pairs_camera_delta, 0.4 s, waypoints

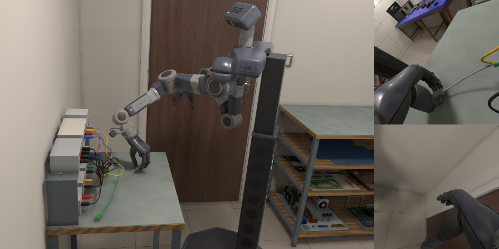R -20 -112 2239, -8 93 36, -95 -18 26, 96, tips 15 -12 123, 21 106 124, 4 106 125, -13 107 122, -28 104 102. L -216 189 1707, -8 93 35, -92 -21 34, 10, tips 16 -34 124, 24 -58 125, 7 -59 125, -10 -43 56, -22 -42 51. Base. Camera 834, 8 -93 -36

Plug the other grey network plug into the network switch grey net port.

R: position x=+0 y=+0 z=+0 | L: position x=-10 y=+15 z=-6 rotation rx=+1.2 ry=-11.6 rz=-4.8 grip=-10 thumb thumb_x=+3 thumb_y=-18 thumb_z=-6 index index_x=-2 index_y=+9 index_z=-3 middle middle_x=-1 middle_y=+9 middle_z=-4 ring ring_x=+0 ring_y=+1 ring_z=+0 little little_x=+0 little_y=+0 little_z=+0 | base forward=+0 left=+0 turn_left=+0.0
